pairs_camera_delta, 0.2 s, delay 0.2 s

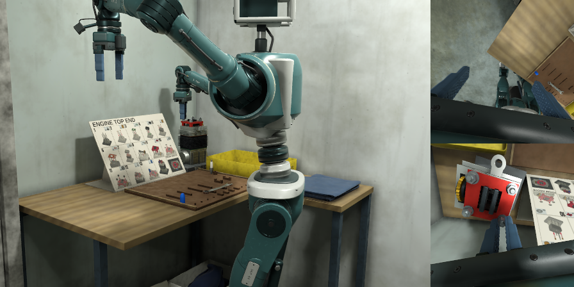R -152 -128 2174, -1 98 18, -30 17 -94, 12. L -301 -193 1312, -1 98 18, 23 -17 96, 110. Base. Camera 1330, 2 -98 -18

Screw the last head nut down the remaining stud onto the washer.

R: position x=+2 y=+0 z=+1 rotation rx=+0.3 ry=-3.3 rz=-0.5 grip=+12 | L: position x=+0 y=+0 z=+0 | base forward=+0 left=+0 turn_left=+0.0
